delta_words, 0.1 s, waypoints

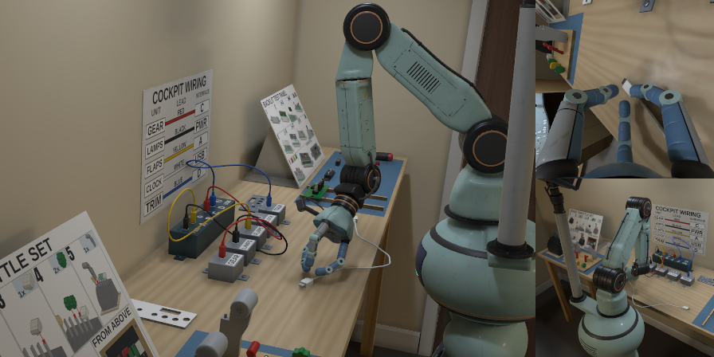R 142 598 1358, -43 65 -63, 37 76 54, 19, tips 0 -18 145, 15 8 145, -15 8 145. Base. Camera 636, 2 29 96, 100 -7 0

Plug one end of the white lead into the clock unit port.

R left 4 down 18 near 8 cw 1 open 8t500497502i504503502m496503502 B499500500
